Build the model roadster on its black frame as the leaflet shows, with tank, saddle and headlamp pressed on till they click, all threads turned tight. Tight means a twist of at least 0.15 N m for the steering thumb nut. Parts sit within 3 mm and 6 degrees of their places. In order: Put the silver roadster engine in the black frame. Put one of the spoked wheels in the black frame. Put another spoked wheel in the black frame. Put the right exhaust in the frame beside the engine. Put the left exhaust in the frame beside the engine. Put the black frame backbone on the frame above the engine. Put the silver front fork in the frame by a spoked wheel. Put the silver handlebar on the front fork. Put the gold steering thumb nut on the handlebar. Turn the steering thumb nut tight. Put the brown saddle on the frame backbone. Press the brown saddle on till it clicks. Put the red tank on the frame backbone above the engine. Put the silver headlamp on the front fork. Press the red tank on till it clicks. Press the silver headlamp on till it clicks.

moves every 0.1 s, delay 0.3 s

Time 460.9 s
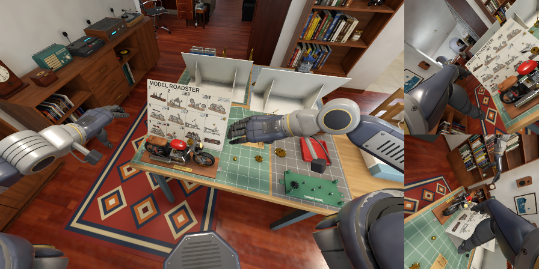C552 R535606324491591541400491497096t515488623i521602626m504606625r488606621l472604602e621565258 L426604335502591542467540415096t516512623i521396625m504394625r488393622l473399604e367563230 E495552

hold
hold
hold
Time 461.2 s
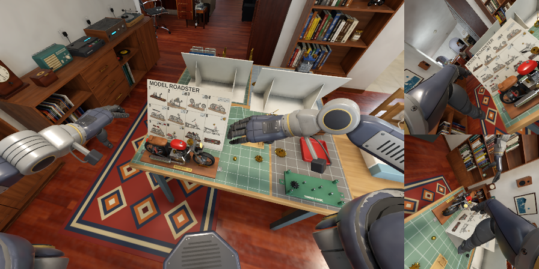C552 R535606324491591541400491497096t515488623i521602626m504606625r488606621l472604602e621565258 L426604335502591542467540415096t516512623i521396625m504394625r488393622l473399604e367563230 E495552

hold
hold
hold
hold
hold
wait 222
done
